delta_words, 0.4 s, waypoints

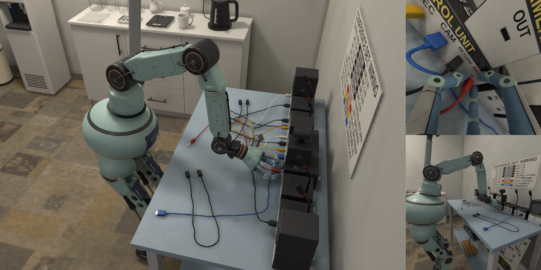R 296 977 1007, 90 39 -21, -5 -40 -92, 23, tips 0 -20 147, 15 9 146, -18 10 147. Base. Camera 1027, 0 62 78, 100 0 0

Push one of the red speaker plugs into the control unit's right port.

R left 33 up 1 away 10 tipnear 1 ccw 1 tipleft 12 open 1t500501500i501501501m502499500 B500500500
